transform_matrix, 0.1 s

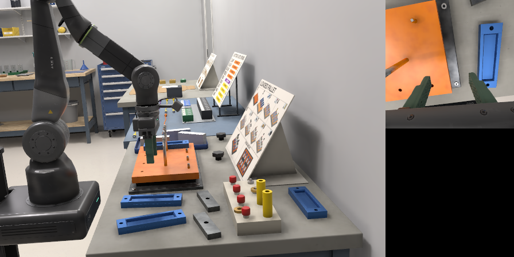R 362 -24 110, 0 1 -100, -7 -100 -1, 64. Base. Camera 449 -1183 454, 3 97 -23, 100 -4 -6
matrix: 0.997 -0.071 0.004 0.362 -0.071 -0.997 0.011 -0.024 0.003 -0.011 -1.000 0.110; gripper: 0.064
base: 0.000 0.000 0.000

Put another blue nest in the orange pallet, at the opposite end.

matrix: 0.996 -0.086 0.000 0.378 -0.086 -0.996 0.003 -0.078 -0.001 -0.003 -1.000 0.091
